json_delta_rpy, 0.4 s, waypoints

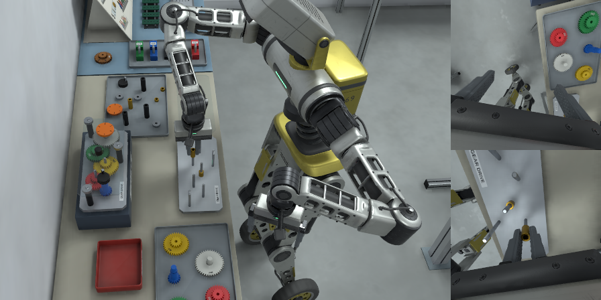R 357 -57 936, 0 0 -100, 97 -23 0, 15. L 297 394 1092, 0 0 -100, 77 -64 0, 110. Base. Camera 726 1016 2261, -27 -60 -76, -93 36 5

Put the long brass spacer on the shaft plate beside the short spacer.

{"right": {"position": {"x": 0.1, "y": 0.0, "z": -40.9}, "grip": 0.00}, "left": {"position": {"x": 0.4, "y": -1.1, "z": 0.4}, "rotation": {"roll": -0.1, "pitch": 0.2, "yaw": -0.1}}, "base": {"forward": -0.4, "left": 0.0, "turn_left": 0.0}}
